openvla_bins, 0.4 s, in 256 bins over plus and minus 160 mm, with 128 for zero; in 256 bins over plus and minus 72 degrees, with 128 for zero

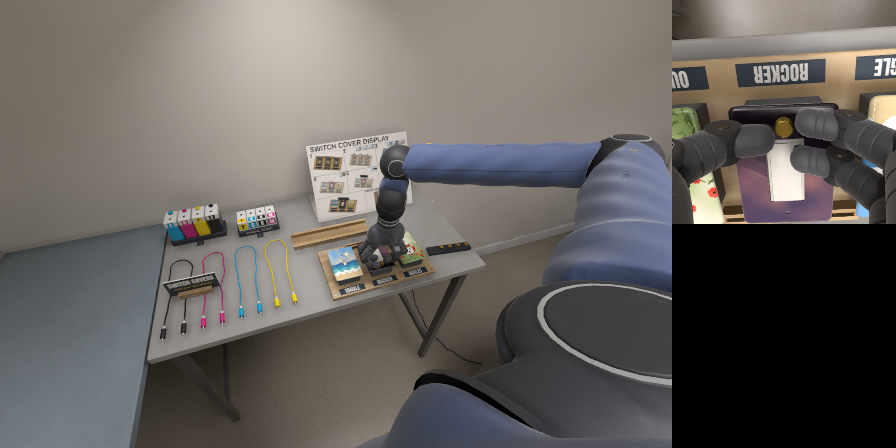R 146 124 922, 0 73 68, -98 12 -13, 12, tips 0 -18 158, 15 17 160, -15 16 159. Base. Head -32 43. Camera 1644, 0 -73 -69

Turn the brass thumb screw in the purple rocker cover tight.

125 130 126 128 75 78 21 128 128 128 128 128 128 128 128 128 128 128 128 128 128
